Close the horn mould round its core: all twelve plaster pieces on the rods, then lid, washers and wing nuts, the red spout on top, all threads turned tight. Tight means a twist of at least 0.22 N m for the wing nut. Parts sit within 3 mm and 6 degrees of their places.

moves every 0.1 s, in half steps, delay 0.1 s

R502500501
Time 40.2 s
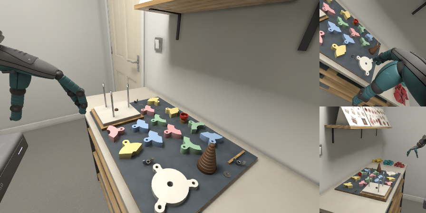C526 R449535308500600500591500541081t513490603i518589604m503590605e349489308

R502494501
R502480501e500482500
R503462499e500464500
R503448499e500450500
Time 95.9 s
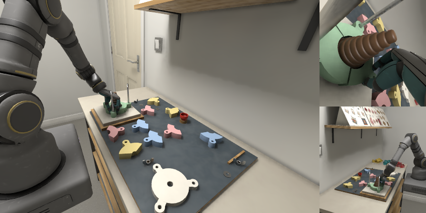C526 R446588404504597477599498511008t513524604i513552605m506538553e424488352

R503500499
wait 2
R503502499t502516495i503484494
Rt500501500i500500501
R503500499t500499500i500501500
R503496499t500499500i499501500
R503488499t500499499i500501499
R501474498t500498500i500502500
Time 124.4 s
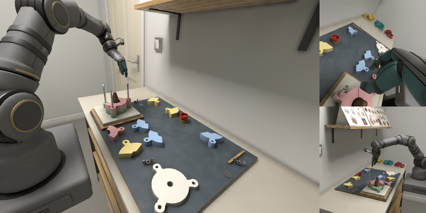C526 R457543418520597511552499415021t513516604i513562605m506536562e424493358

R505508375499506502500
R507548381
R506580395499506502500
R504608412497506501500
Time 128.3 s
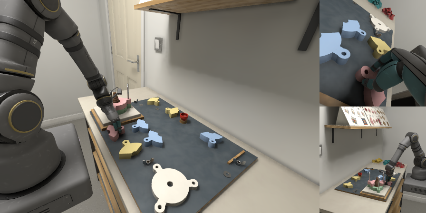C526 R458594377518598510546500411008t513524604i513552605m506536559e425486349

R496388509499490502500m500500497
R497368514499486502500
R495354518499484502500
R495350519498480499500m500500498
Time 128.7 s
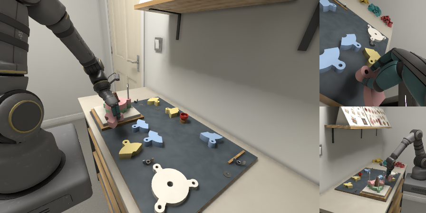C526 R457575379517598510551500414008t513524604i513552605m506536556e423480336

R492352527498474499500
R489360534497466501500
R485382546497456501500m500501498
R481408557497444501500
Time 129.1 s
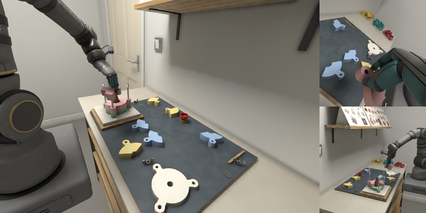C526 R455548384515598513564500423008t513524604i513552605m506536554e421476323

R477440566497436501500
R474466569497430503500
R473486571497428503500
R474496569497426501500
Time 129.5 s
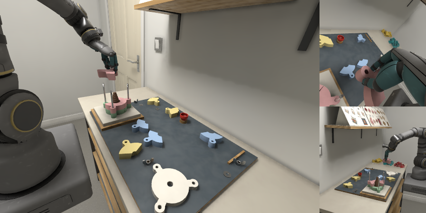C526 R451535394510598515585500448008t513524604i513552605m506537553e420476321

R472500568497426501500
R471500564497426501500
R473500560499426502500
R474500557500426500500
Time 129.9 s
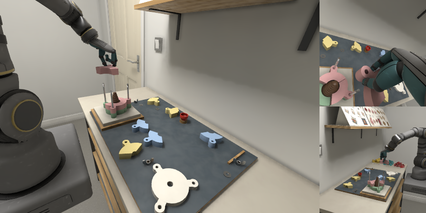C526 R445534408501599514600500498008t513524604i513552605m506537553e420476322

R474504552500426500500
R476510546498426499500
R476522540498426499500
R476532534498428499500
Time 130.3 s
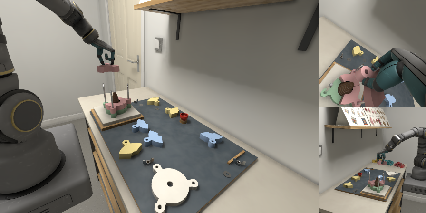C526 R439535418494599512590500544008t513524604i513552605m506537553e420476321

R475548527498430499500
R475558520498434499500
R481560512500444500500
R486554508500458500500
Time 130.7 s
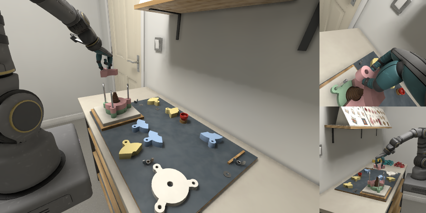C526 R434543424492599506561500579008t513524604i513552605m506537553e421476323

R493538502502474501500
R497524501
R501510498500496500500
hold
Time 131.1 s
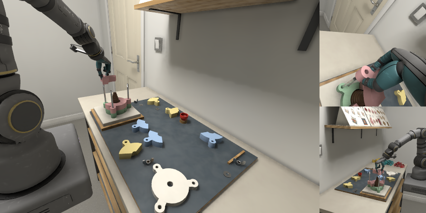C526 R432551425491599505543499590008t513524604i513552605m506537553e421476325

hold
R501500498
hold
R501504498502502501500
R501506498502504501500
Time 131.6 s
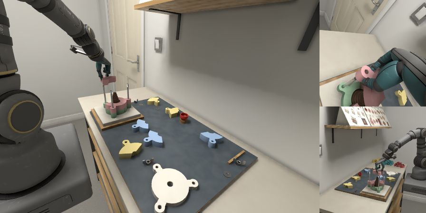C526 R432552425491600504543500590008t513524604i513552605m506537553e421476325

R501512498
R501516498
R503526499501502503500
R503534499504500506500
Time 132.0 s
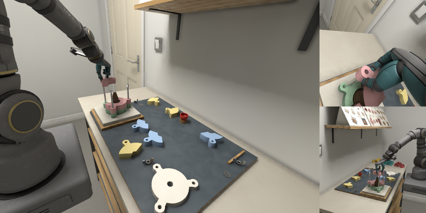C526 R431554425491599505545499589008t513524604i513552605m506537553e421477326

R503546499505500510500
R503558497506500513500
R503566497507500511500
R503568499505500508500
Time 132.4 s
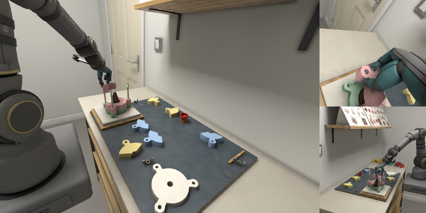C526 R431561425487599507545499589008t513524604i513552605m506537553e422477329

R503554499
R501538498
R501518498
hold
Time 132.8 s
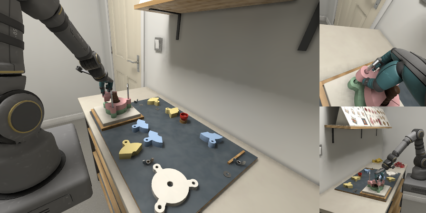C526 R431573425482598510545499589008t513524604i513552605m506537553e423479335

hold
hold
R503500499
R503504499
R501512498
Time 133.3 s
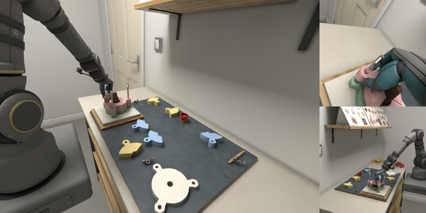C526 R431574425482598510545499589008t513524604i513552605m506537553e422479335

R501520498
R500526500
R502530501
R500524500
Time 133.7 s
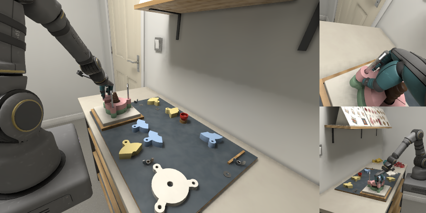C526 R431578425482598510545499589008t513524604i513552605m506537553e422480338

R501518498500502500500
hold
hold
hold
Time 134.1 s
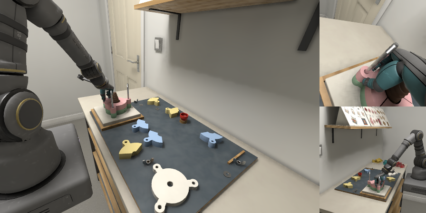C526 R431581425482598510546499589008t513524604i513552605m506537553e420481341

R503502499t504524491i504478491
Rt501508498i501492498
Rt500499500i501500500
R503498499t500499500i501501500
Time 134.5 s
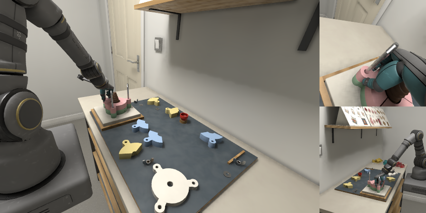C526 R431581425482598510546499589009t513524604i513553605m506537553e420481341

R503488499t500498500i500501500
R503476499t500498500i500502500
R503454499t500495500i500505500m500500502
R503436499t500494500i500507500m500499505
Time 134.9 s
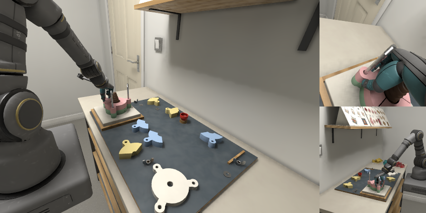C526 R431580425482598510546499589013t513521604i513555606m506537553e420481339

R503416499t500496500m500500505
R503406499500502500500m499500505
R507404498499512497500m499500505
R511414498495522496500
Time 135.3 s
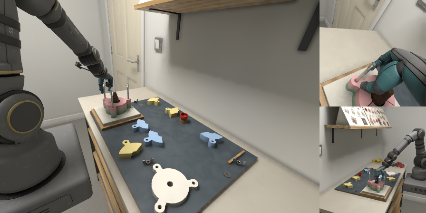C526 R432566425482598511546499589021t512516604i513562606m506537558e422478330

R520426497492538493500m500500503
R530438494489552489500
R538444489489562485500
R542452484486568486500
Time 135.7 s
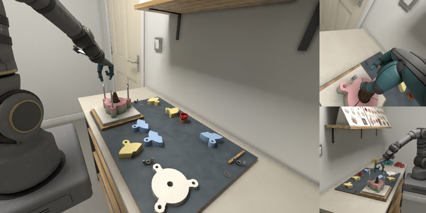C526 R435551424488599509564500577021t512516604i513562606m505537562e421476325

R544458474483570487500
R546466464483572489500
R548474452480570490500
R550482442479570494500
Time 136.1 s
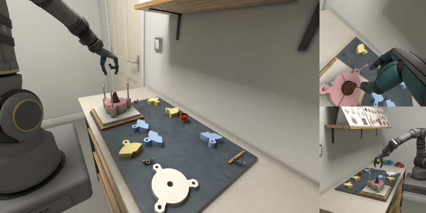C526 R442544421498600504588500548021t512516604i513562606m505537562e420477328

R553494433478570496500
R558504426479572499500
R563514419478570500500
R568526417479570505500
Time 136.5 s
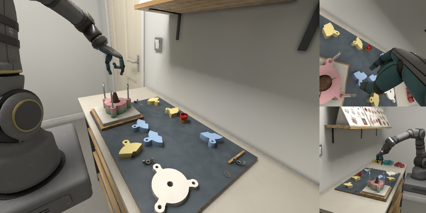C526 R452541407500599490600500499021t512516604i513562606m505537562e421478333

R572540416480570507500
R577556416480570507500
R581570417482564508500
R583582416484560509500
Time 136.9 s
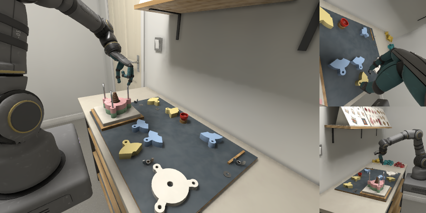C526 R464548392489597480589500455021t512516604i513562606m505537562e425480338

R584592419488552510500e535526543
R582600420490544509500
R579604423493534506500
R572602429496526505500
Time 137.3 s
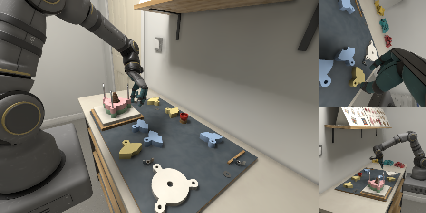C526 R479564377476594477568500427021t512516604i513562606m505537562e431485346

R559592441499518504500
R545578455499512502500
R526556471
R515536484
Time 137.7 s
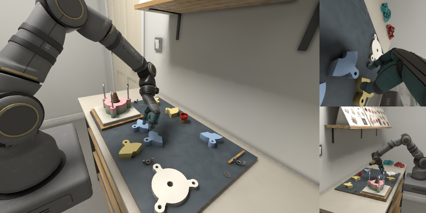C526 R490582366470593479557500418021t512516604i513562606m505537562e440492352

hold
hold
hold
hold
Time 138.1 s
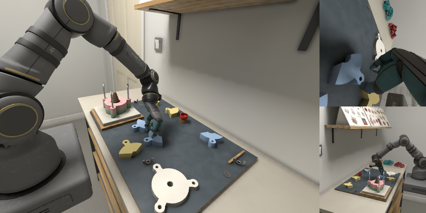C526 R492586364470593479557500418021t512516604i513562606m505537562e442494354

hold
R500508500
R500518500
R500530500
R502538501
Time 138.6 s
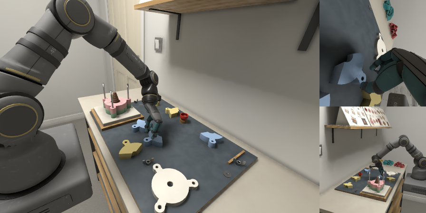C526 R492589364470593479557500418021t512516604i513562606m505537562e442495354

R502536501
R500526500
R501514498
hold
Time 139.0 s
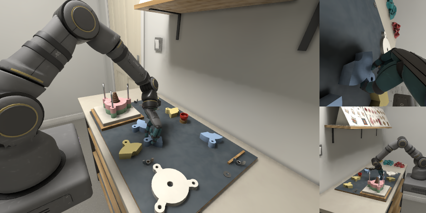C526 R492594364470593479557500418021t512516604i513562606m505537562e443498357

hold
hold
R500502500t500502500i499496499
Rt500505500i499494499
Ri500495500
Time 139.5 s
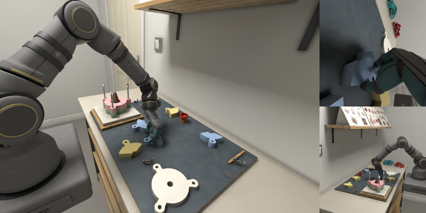C526 R492595364470593479557500418019t513517604i513560605m505537562e443498357

Rt500504500i500496500
R501500498t500504500i500496500
Ri500495500
Rt500504500i501500500
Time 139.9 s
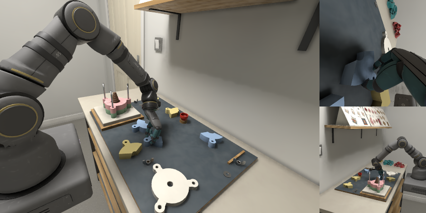C526 R492595364470593479557500418012t513522604i513556605m505537562e443498357

Rt500504500i500501500
Rt501504499i501493498
Rt502515495i503480494m500500498
R503490499t503526489i505471488m500500497
R500474500t503527489
